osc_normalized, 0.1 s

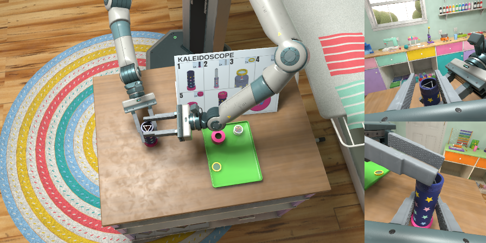R 648 364 75, 44 79 -42, 88 -48 0, 46. L 644 356 164, 69 -70 -17, -71 -70 -1, 50. Base. Camera 929 808 1395, -29 -28 -92, -67 74 -1

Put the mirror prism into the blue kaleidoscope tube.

[0.000, 0.000, 0.000, 0.000, 0.000, 0.000, 0.43, 0.000, 0.000, 0.000, 0.000, 0.000, 0.000, 0.09, 0.000, 0.000, 0.000]
